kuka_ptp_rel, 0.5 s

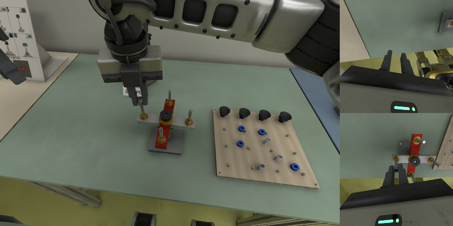R joints 94 -5 -84 85 -87 96 -102, 363 110 975, 0 0 -100, 21 -98 0, 12. L joints 98 80 -72 119 -75 112 20, 330 349 1052, 0 0 -100, -38 -93 0, 25. Torso joints 377. Base. Camera 115 9 1244, 62 7 -78, 12 -99 0

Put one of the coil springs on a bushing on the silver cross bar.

R: PTP_REL {A1 -3.35, A2 0.24, A3 -3.29, A4 0.78, A5 -3.04, A6 -3.28, A7 0.20}
R: GRIP(0.0)
